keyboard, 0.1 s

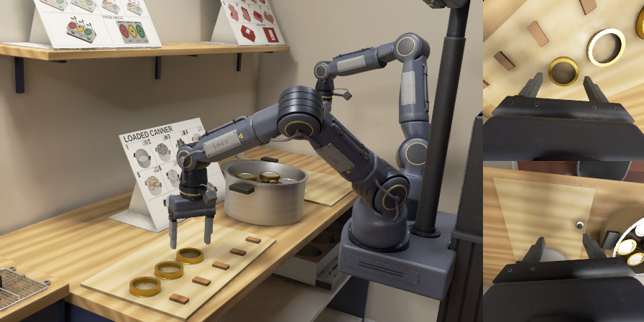R 311 381 1937, 0 100 0, -33 0 -94, 76. L -92 556 1287, 0 100 0, -89 0 -46, 82. Base. Camera 613, 2 25 97, 100 -7 0

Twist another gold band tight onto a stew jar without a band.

L> d1 f6
